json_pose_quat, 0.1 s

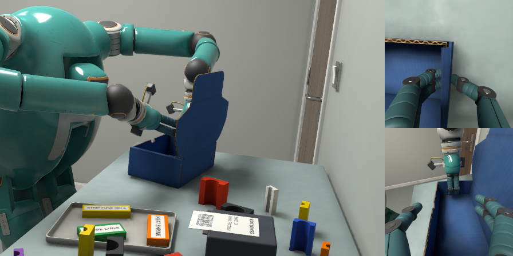R 427 -53 125, -3 91 -41, 100 2 -1, 101, tips 0 -61 146, 12 57 147, -12 58 147. L 441 103 35, 1 -6 -100, -3 100 -6, 6, tips 0 10 142, 12 -13 146, -12 -13 145. Base. Camera 1015 -1120 393, -41 89 -21, 89 44 9
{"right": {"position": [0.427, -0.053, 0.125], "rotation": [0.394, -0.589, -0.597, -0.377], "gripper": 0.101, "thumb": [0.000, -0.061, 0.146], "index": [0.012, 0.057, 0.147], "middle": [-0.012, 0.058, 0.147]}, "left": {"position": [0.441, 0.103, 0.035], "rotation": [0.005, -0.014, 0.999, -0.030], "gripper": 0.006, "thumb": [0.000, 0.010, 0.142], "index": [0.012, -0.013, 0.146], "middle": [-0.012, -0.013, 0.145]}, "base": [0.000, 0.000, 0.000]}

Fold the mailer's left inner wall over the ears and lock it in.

{"right": {"position": [0.429, -0.032, 0.126], "rotation": [0.393, -0.588, -0.597, -0.378], "gripper": 0.095, "thumb": [0.000, -0.058, 0.146], "index": [0.012, 0.053, 0.147], "middle": [-0.012, 0.053, 0.147]}, "left": {"rotation": [0.005, -0.014, 0.999, -0.031], "gripper": 0.000, "thumb": [0.000, -0.005, 0.136], "index": [0.012, 0.007, 0.135], "middle": [-0.012, 0.008, 0.134]}}
